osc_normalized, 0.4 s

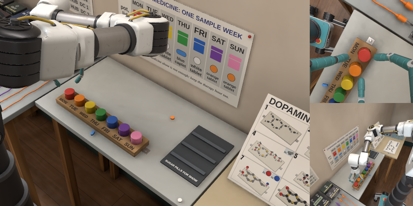R 419 79 917, 0 0 -100, 99 -17 0, 59, tips 0 -36 199, 31 18 200, -32 18 199. Base. Camera -352 -718 1805, 64 36 -68, 51 -86 2

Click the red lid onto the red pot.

[-0.181, -0.172, 0.336, 0.000, 0.000, 0.000, 0.32, 0.000, 0.000, 0.000, 0.000, 0.000, 0.000, 0.000, 0.000, 0.000, 0.000, 0.000, 0.000]
